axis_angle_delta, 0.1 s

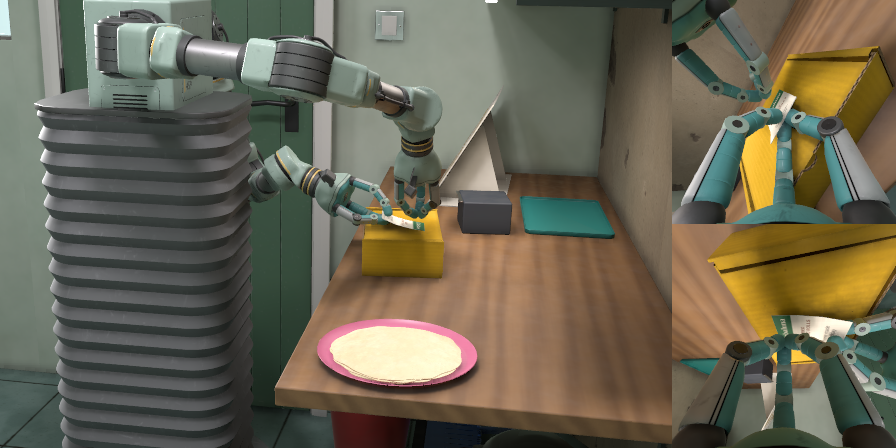R 574 -45 113, 4 40 -91, -82 53 20, 0, tips 0 -7 146, 6 5 147, -7 4 147. L 503 -33 94, 91 -27 -32, -38 -85 -37, 3, tips 0 9 147, 9 -5 146, -8 -4 146. Base. Camera 639 -1704 558, -13 95 -28, 99 14 2

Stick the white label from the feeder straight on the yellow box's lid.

right position: -0.2 1.5 -2.1; thumb: 0.0 0.3 -0.1; index: -0.5 -0.2 -0.2; middle: 0.5 -0.3 -0.2
left position: 0.0 0.0 0.0; gripper: 0.3; thumb: 0.0 0.0 0.0; index: -0.1 0.0 0.0; middle: -0.1 -0.1 0.0
